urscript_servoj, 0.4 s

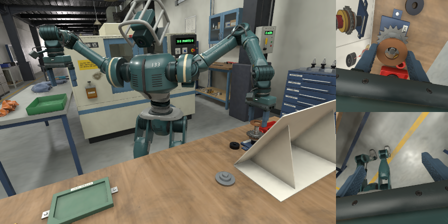R joints -17 132 36 106 -49 89 -145, 382 -291 323, 0 0 -100, 0 -100 0, 110. L joints 28 130 -58 115 -65 57 120, 219 553 124, -1 2 -100, -75 -66 -1, 56. Torso joints 405. Base. Camera 992 395 456, -89 -29 -36, -29 96 -6
servoj([-0.2996, 2.2964, 0.6207, 1.8540, -0.8531, 1.5620, -2.5231]) # right
rq_move(0) # right
servoj([0.4816, 2.2619, -1.0197, 2.0016, -1.1366, 1.0010, 2.0989]) # left
rq_move(125) # left
set_torso([0.405])
set_base([0.000, 0.000, 0.0000])

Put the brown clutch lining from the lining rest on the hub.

servoj([0.4699, 2.2459, -1.0338, 2.0038, -1.1551, 0.9747, 2.1105]) # left
rq_move(154) # left
set_base([0.000, 0.000, -0.0001])
